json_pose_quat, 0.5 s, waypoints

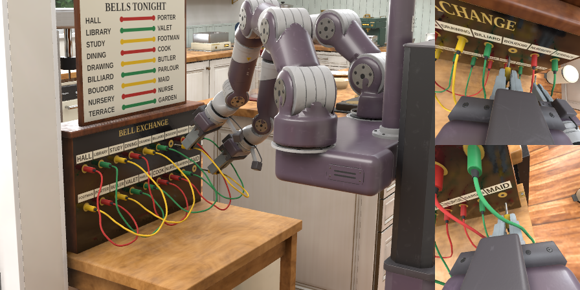R 569 -239 126, 71 10 -69, 0 -99 -14, 13. L 570 -112 228, 70 -3 -71, 1 -100 5, 13. Base. Camera -532 1380 646, 55 -81 -22, -83 -56 1
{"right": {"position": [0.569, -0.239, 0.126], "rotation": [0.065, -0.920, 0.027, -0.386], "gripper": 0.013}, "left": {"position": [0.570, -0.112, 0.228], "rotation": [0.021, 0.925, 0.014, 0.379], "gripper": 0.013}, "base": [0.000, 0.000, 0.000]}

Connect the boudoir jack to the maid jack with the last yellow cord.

{"right": {"position": [0.572, -0.237, 0.126], "rotation": [0.066, -0.923, 0.026, -0.378], "gripper": 0.000}, "left": {"position": [0.572, -0.112, 0.228], "gripper": 0.000}}
